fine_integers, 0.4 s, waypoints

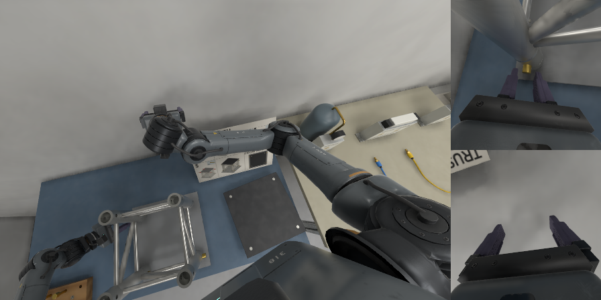R 580 2 1158, 77 -7 -63, 22 96 16, 94. L 408 398 786, 21 -70 -68, -84 23 -50, 34. Base. Camera 209 -28 1614, 32 -18 -93, -49 -87 0
57973,166,115829,3373,22274,664,9386,40784,39815,78631,14325,-22959,11314,3356,0,0,0

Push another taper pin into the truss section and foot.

57980,214,115839,3374,22275,670,9386,36637,51478,84631,13546,-28366,7978,3356,3,9,0
